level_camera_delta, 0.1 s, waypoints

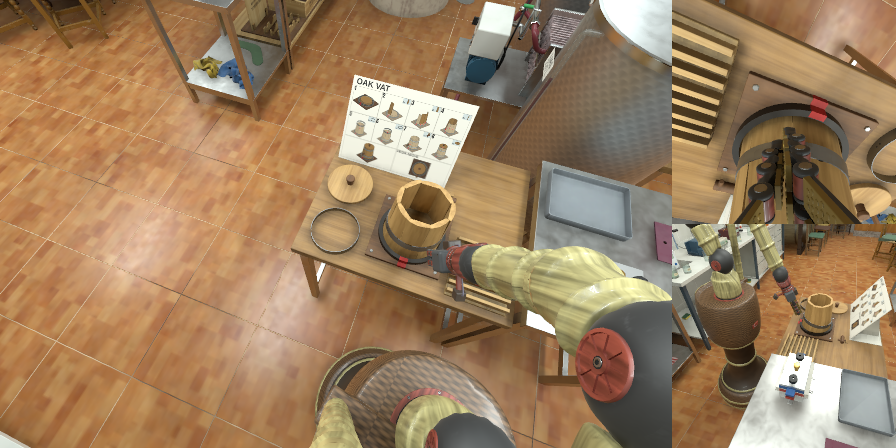R 277 834 305, -3 92 39, -100 0 -9, 0. Base. Camera 1760, 0 90 44, 100 0 0

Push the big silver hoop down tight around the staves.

R468511511500526501500 B500500500
